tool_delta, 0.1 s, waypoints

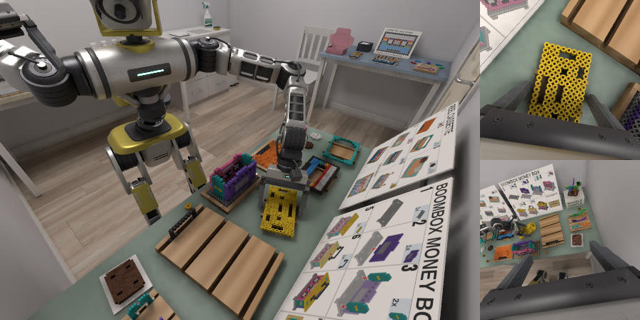R -353 129 358, 59 73 -35, -58 8 -81, 110. L 133 524 419, -11 91 -39, -97 0 25, 110. Base. Camera 1325, 2 64 77, 100 -3 0

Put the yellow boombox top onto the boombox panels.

R500500500 L500500500501500500460 B500500500
